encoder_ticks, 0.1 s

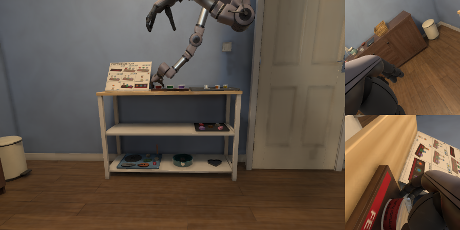R joints 11 2 34 -82 -46 63, 442 -403 840, -20 -70 -69, 96 -28 1, 79, tips 15 0 124, 25 94 126, 5 94 126, -11 40 66, -27 38 59. L joints -17 8 143 5 -89 7, 346 287 1141, 0 0 -100, -100 0 0, 96, tips 15 12 123, 26 -105 124, 5 -106 125, -16 -106 122, -40 -102 103. Torso joints 769. Base. Camera 278 1209 913, 3 -98 -20, -100 -2 -2
2175,2066,2436,1119,1527,2763,79,15,0,124,25,94,126,5,94,126,-11,40,66,-27,38,59,1854,2143,3675,2103,1038,2124,96,15,12,123,26,-105,124,5,-106,125,-16,-106,122,-40,-102,103,769,0,0,2048

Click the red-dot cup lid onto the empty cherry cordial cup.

2145,2062,2525,1182,1513,2684,79,15,-1,124,25,94,126,5,94,126,-11,40,66,-27,38,59,1855,2142,3675,2103,1038,2124,96,15,12,123,26,-105,124,5,-106,125,-16,-106,122,-40,-102,103,769,0,0,2048
